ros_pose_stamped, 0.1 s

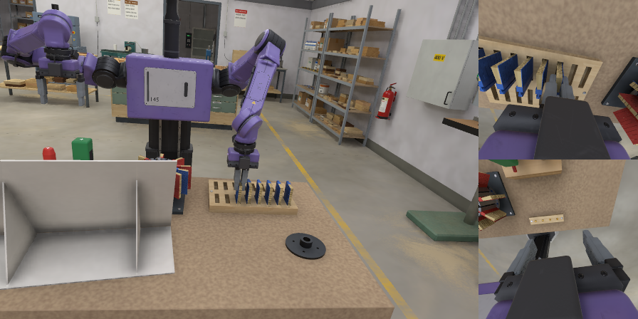R 370 -318 289, 0 0 -100, 0 -100 0, 94. L 521 233 79, -1 0 -100, -8 -100 0, 11. Base. Camera 1401 19 515, -91 21 -36, 18 98 10
right_pose: {position: {x: 0.3696, y: -0.3177, z: 0.2891}, orientation: {x: -1.000, y: -0.001, z: -0.001, w: 0.000}}
right_gripper: {position: 0.0940}
left_pose: {position: {x: 0.5208, y: 0.2325, z: 0.0790}, orientation: {x: 0.999, y: -0.042, z: -0.006, w: 0.001}}
left_gripper: {position: 0.0111}
base: {forward: 0.0000, left: 0.0000, turn_left: 0.000}

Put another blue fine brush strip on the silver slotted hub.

left_pose: {position: {x: 0.5209, y: 0.2325, z: 0.0859}, orientation: {x: 0.999, y: -0.042, z: -0.006, w: 0.001}}
left_gripper: {position: 0.0000}
base: {forward: 0.0000, left: -0.0001, turn_left: 0.000}
